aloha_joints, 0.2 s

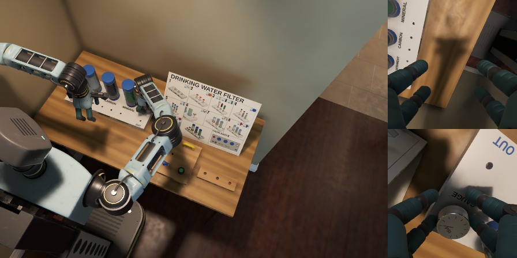R joints 88 16 -112 66 -83 68 106, 552 -91 59, 1 0 -100, -54 84 -1, 30, tips 19 -23 131, 19 23 131, -19 27 132, -19 -26 132. L joints 120 27 -95 115 -62 86 -74, 341 32 311, 0 0 -100, -94 -33 0, 56, tips 19 36 130, 19 -36 131, -19 -36 131, -19 36 131. Torso joints 681. Base. Camera -35 -456 1322, 41 9 -91, 36 -93 8
[2.097, 0.470, -1.659, 2.014, -1.085, 1.510, -1.298, 0.50, 0.019, 0.036, 0.130, 0.019, -0.036, 0.131, -0.019, -0.036, 0.131, -0.019, 0.036, 0.131, 1.531, 0.277, -1.953, 1.149, -1.449, 1.195, 1.857, 0.27, 0.019, -0.023, 0.131, 0.019, 0.023, 0.131, -0.019, 0.027, 0.132, -0.019, -0.026, 0.132, 0.681, 0.000, 0.000, 0.000]

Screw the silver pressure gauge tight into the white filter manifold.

[2.096, 0.469, -1.659, 2.012, -1.085, 1.510, -1.299, 0.50, 0.019, 0.037, 0.130, 0.019, -0.037, 0.131, -0.019, -0.036, 0.131, -0.019, 0.035, 0.131, 1.529, 0.275, -1.951, 1.142, -1.446, 1.195, 1.867, 0.28, 0.019, -0.024, 0.131, 0.019, 0.023, 0.131, -0.019, 0.018, 0.130, -0.019, -0.019, 0.131, 0.681, 0.000, 0.000, 0.000]
